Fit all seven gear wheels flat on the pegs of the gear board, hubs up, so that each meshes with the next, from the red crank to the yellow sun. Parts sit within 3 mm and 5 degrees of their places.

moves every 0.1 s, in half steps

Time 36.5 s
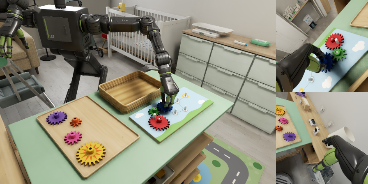C533 R366579450499600500481500402096t515488623i521606624m504606625r487607622l472604602e298543486 L541636434500600499460500592015t514469624i523439625m506439625r490457556l478458551e520562526

L504514501
L504514501
L504514501
L506512500t502479493
L506512500
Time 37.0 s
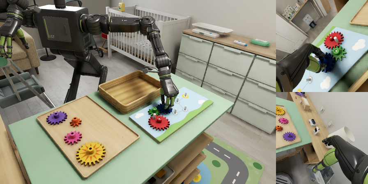C533 R366579450499600500481500402096t515488623i521606624m504606625r487607622l472604602e298543486 L541639434499600499460500592015t514470624i523439625m506439625r490457556l478458551e520562525

L504510501
hold
L504506501
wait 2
L504504501t501489497i499505499m500505498
L504500501t500501500i500501500m500501500
L504492501t500502500i500498500m500498500
L504480501t500504500i500496500m500496500
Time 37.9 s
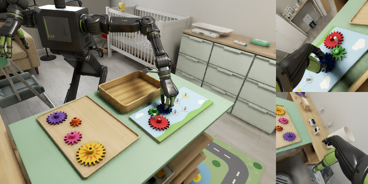C533 R366579450499600500481500402096t515488623i521606624m504606625r487607622l472604602e298543486 L541638435499600499460500592019t514472624i524438625m506438625r490457556l478458551e520562525

L504462501500502500500t500509500i500489500m500488500r500501502l500501501
L500448500t501519500i500479500m500479500r500500504l500502505
L477442493500504500500t501516500i500483500m500483500r500501504l500501504
L449444485500508500500t501510500l501502504
L425466480500510500500r500503504l501501504
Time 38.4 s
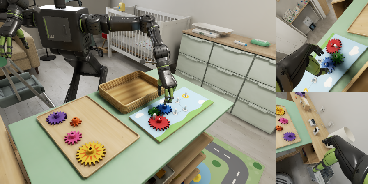C533 R366579450499600500481500402096t515488623i521606624m504606625r487607622l472604602e298543486 L535624433500600499464501593057t515489624i524417625m506417625r490458560l478460555e520560529

L408490478502510501500r500502504l501501504
L399502476502510501500r500501504l500499503
L399502473500510500500r500500502l500500501
L399504473499510502500r500500502l500500501
L399502473499510502500
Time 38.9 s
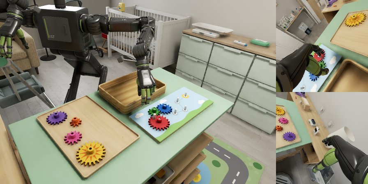C533 R366579450499600500481500402096t515488623i521606624m504606625r487607622l472604602e298543486 L508623426500600499473500596058t515490624i524417625m506417625r490460565l478461559e520562523

L398502474502512501500
L398502474502512501500
L400502474500510500500
L400502474500510500500
L399502473500510500500
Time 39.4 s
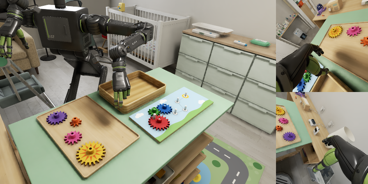C533 R366579450499600500481500402096t515488623i521606624m504606625r487607622l472604602e298543486 L479623418500600500483500598058t515490624i524417625m506417625r490460566l478461560e516568508

L398500474500512500500e468520421
L398502474500512500500e464516423
L400500474500510500500
L400502474500510500500
L400506474499510502500
